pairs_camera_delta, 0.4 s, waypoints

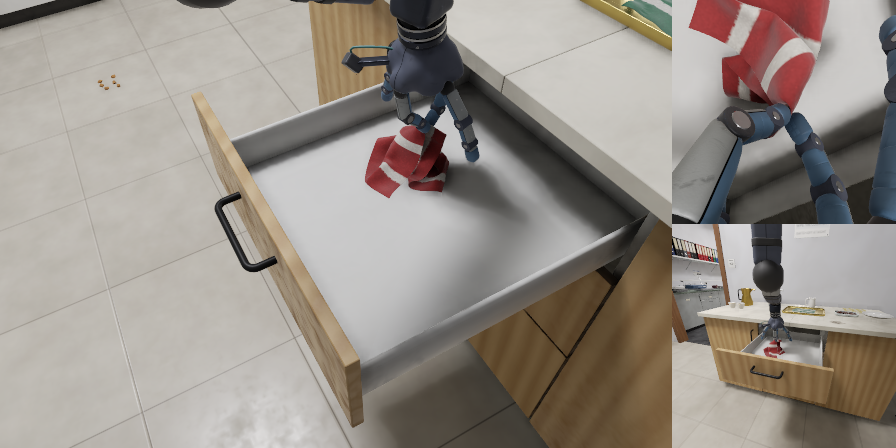R 134 -150 761, 18 56 81, 78 -58 23, 0, tips 0 -4 146, 90 0 145, 3 9 147, -89 0 145. Base. Camera 1204, -6 -64 -77

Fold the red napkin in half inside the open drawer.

position x=-2 y=+2 z=+15 rotation rx=-0.3 ry=-2.0 rz=-1.7 thumb thumb_x=+0 thumb_y=+33 thumb_z=-27 index index_x=+0 index_y=+0 index_z=+0 middle middle_x=-3 middle_y=-45 middle_z=-43 ring ring_x=+0 ring_y=+0 ring_z=+0
